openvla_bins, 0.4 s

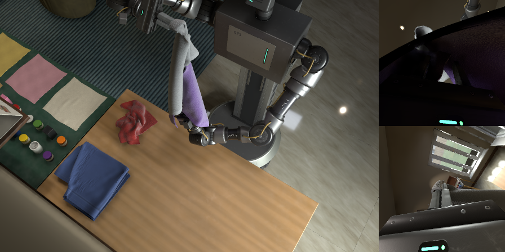R -38 -290 1066, 84 51 -19, -31 73 61, 2. L -23 -99 1478, -33 -72 -61, -81 -12 57, 54. Base. Camera 2482, -3 -45 -89

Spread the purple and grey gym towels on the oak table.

128 128 128 128 128 128 0 123 120 125 128 128 128 110 128 128 128
